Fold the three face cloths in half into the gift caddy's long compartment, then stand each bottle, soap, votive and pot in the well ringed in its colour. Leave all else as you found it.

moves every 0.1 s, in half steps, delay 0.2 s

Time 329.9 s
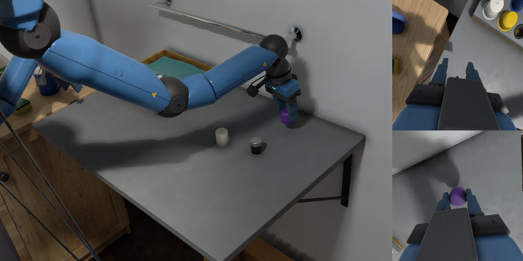C535 R538698544517598511557500418040e462647493 L370693605517593533588500453045e325671521

R418498530500482500500
R415500532500482500500
R410502533500482503500
R409500534500482503500
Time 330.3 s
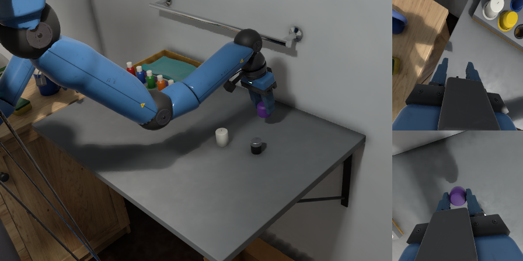C535 R521696551516598514567499426040e451655493 L369693605517593533588500453045e325671521

R406500534500482500500
R406500534500482500500
R407500535501482502500
R411500534501482502500
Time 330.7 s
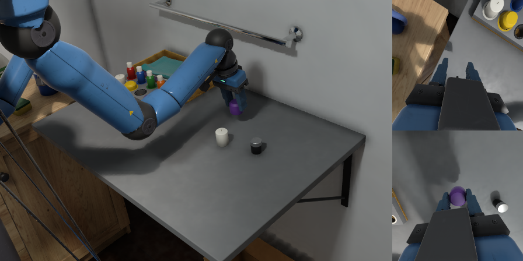C535 R500696558514598516576499436040e440660492 L369693605517593533588500453045e325671521

R410500533500482500500
R409500531500482500500
R409500531500482500500
R409500531500482503500
